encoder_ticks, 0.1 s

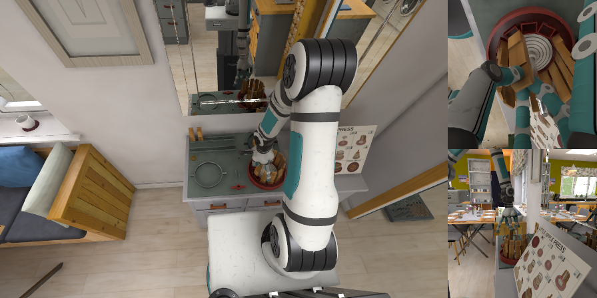R joints 3 36 128 -29 13 85, 464 -50 186, 7 -11 -99, 49 -86 13, 6, tips 0 -10 145, 97 -31 142, 6 9 145, -6 10 145, -89 -29 145. Torso joints 929. Base. Camera 14 180 1017, 55 -5 -83, -9 -100 0
2084,2454,3509,1719,2198,3015,6,0,-10,145,97,-31,142,6,9,145,-6,10,145,-89,-29,145,929,0,0,2048

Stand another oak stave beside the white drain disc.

2091,2482,3509,1649,2174,3086,9,0,16,125,100,-32,140,-4,-10,130,3,-11,130,-89,-29,145,929,0,0,2048
